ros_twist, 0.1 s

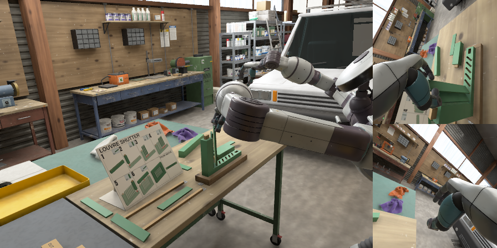R 687 -658 424, 39 -30 -87, 70 -52 49, 57, tips 22 19 153, 29 96 155, 6 97 155. L 751 -130 250, 39 17 -91, -41 91 -1, 18, tips 25 -31 134, 25 -83 136, 9 -56 78. Base. Camera 385 1165 708, 36 -89 -30, -93 -36 -6

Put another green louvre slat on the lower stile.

right_twist: {linear: {x: 0.000, y: 0.000, z: 0.000}, angular: {x: 0.00, y: 0.00, z: 0.00}}
right_gripper: {position: 0.057}
right_thumb: {thumb_x: 0.000, thumb_y: 0.000, thumb_z: 0.000}
right_index: {index_x: 0.000, index_y: 0.000, index_z: 0.000}
right_middle: {middle_x: 0.000, middle_y: 0.000, middle_z: 0.000}
left_twist: {linear: {x: -0.001, y: 0.001, z: -0.017}, angular: {x: 0.00, y: 0.00, z: 0.00}}
left_gripper: {position: 0.003}
left_thumb: {thumb_x: 0.000, thumb_y: 0.000, thumb_z: 0.000}
left_index: {index_x: 0.000, index_y: 0.000, index_z: 0.000}
left_middle: {middle_x: 0.000, middle_y: 0.000, middle_z: 0.000}
cmd_vel: {linear: {x: 0.000, y: 0.000}, angular: {z: 0.00}}
